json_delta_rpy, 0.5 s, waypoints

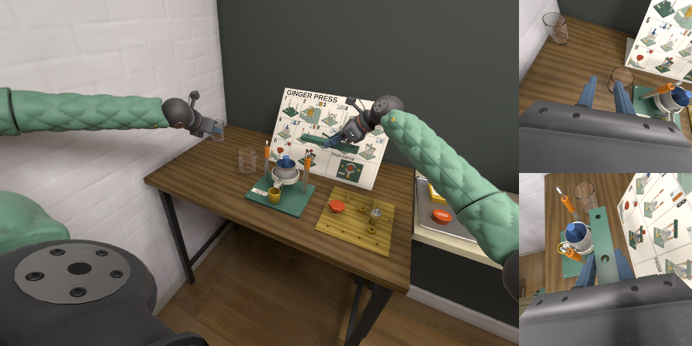R 871 374 203, -13 70 -70, 98 18 0, 33. L 641 731 221, 78 18 -60, 23 -97 0, 31. Base. Head 41 35. Camera 129 67 612, 62 53 -58, 65 -76 0

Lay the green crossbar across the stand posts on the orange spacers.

{"right": {"position": {"x": -102.5, "y": 103.0, "z": 30.1}, "rotation": {"roll": -0.1, "pitch": -0.3, "yaw": 1.2}, "grip": 0.17}, "left": {"position": {"x": 0.0, "y": 0.8, "z": 0.0}}}
